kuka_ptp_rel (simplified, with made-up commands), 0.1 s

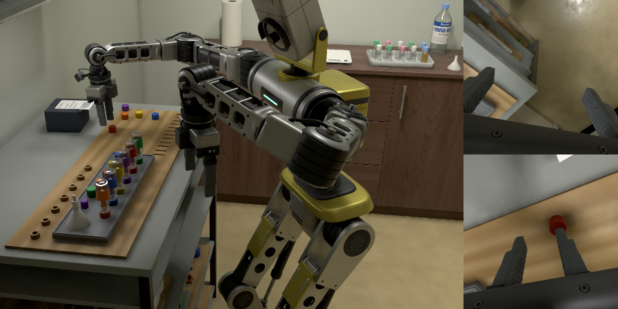R joints 89 73 -88 75 -88 94 40, 432 -505 933, -5 4 -100, -62 -79 0, 37. L joints 110 50 -86 116 110 -101 69, 362 179 1061, 0 0 -100, 0 100 0, 110. Torso joints 381. Base. Camera 687 1117 1607, -35 -82 -45, -92 38 1

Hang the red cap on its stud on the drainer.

R: PTP_REL {A1 -0.13, A2 0.66, A3 -0.02, A4 0.00, A5 0.00, A6 0.31, A7 -0.24}
R: GRIP(40.4)
L: PTP_REL {A1 -0.03, A2 0.00, A3 -0.02, A4 -0.05, A5 -0.02, A6 0.01, A7 -0.06}
